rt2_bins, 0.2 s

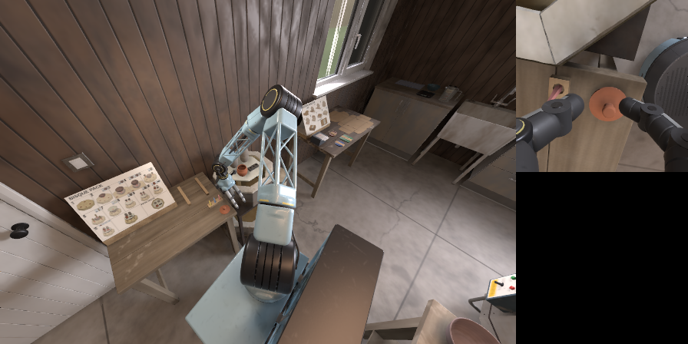R 566 -276 116, 1 0 -100, -100 6 -1, 37, tips 0 -32 176, 30 124 157, 0 29 178, -30 122 159. Base. Head -52 46. Camera -11 139 1031, 42 -55 -72, -79 -61 0

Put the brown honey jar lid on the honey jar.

0 123 146 117 128 128 141 190 128 128 128 128 128 128 128 128 128 128 128 127 128 128 128 128 128
